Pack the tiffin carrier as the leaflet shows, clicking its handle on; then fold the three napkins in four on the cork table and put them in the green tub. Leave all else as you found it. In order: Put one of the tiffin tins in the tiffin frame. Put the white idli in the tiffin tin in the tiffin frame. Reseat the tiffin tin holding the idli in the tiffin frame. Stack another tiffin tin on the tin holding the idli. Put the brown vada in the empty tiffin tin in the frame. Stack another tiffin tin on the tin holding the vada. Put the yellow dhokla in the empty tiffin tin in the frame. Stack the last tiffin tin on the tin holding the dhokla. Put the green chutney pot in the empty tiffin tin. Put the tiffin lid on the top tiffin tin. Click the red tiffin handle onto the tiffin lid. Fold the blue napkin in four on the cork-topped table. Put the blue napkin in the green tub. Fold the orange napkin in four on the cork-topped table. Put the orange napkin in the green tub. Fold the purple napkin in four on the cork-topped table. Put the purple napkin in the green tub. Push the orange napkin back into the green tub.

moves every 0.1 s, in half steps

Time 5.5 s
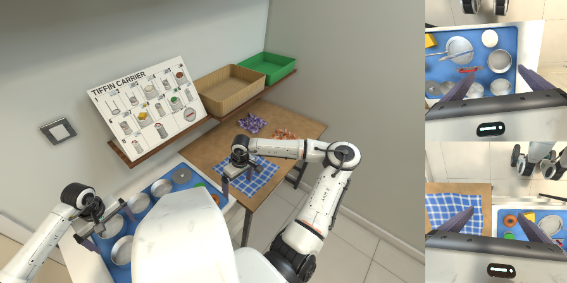C543 R520687376499600500420499440128e590610347 L405678324500600500436500423128e385623252

R490500500 L490500486500496500500
R488500501500496500500 L493500489
R488500501 L494500493500498500500
R494500501 L495500497
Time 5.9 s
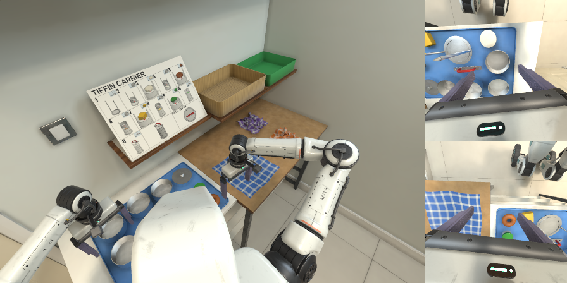C543 R518687376500600500421500438128e587608348 L403678322500600500437501422128e383623250

hold
hold
R500500500
L500504500500494500500
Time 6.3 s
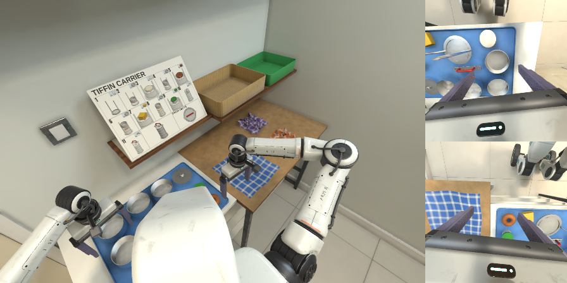C543 R518687376499600500421500438128e587608348 L403678322500600500438501422128e383623250

L500508500500488500500
L498514500500480500500
L498518500500474500500
L498522500500470500500
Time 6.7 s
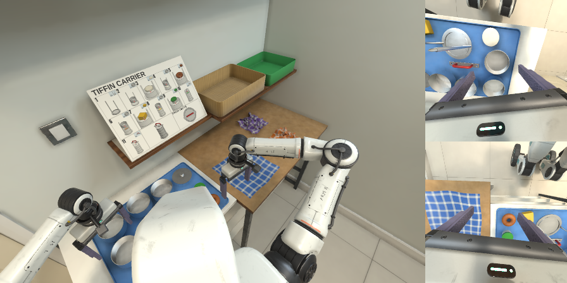C543 R518687376499600500421500438128e587608348 L403682322500600500452500412128e383624250

L498522500500468500500
L499522502500468500500
L499522502500468500500
L498522500500468500500
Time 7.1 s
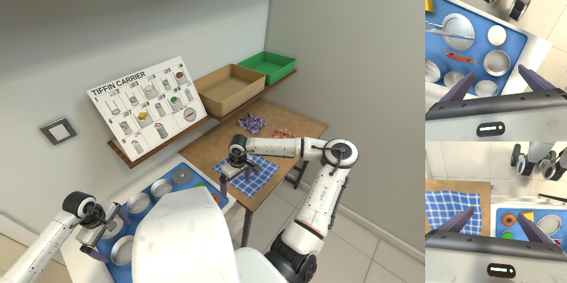C543 R518687376499600500421500438128e587608348 L402687322500600500476500403128e382626250

L498522500500468500500
L498522500500468500500
L498522500500468500500
L498522500500468500500
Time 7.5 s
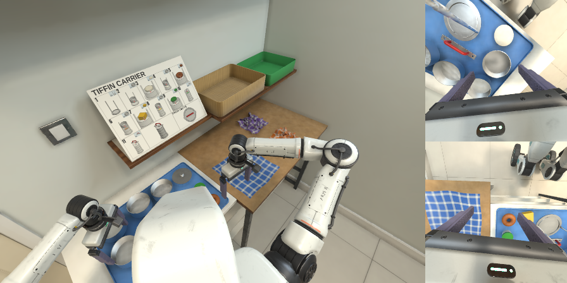C543 R518687376499600500421500438128e587608348 L402692322500600500501500400128e382628250

L498522500500470500500
L498522500500470500500
L498522500500468500500
L499520502500470500500
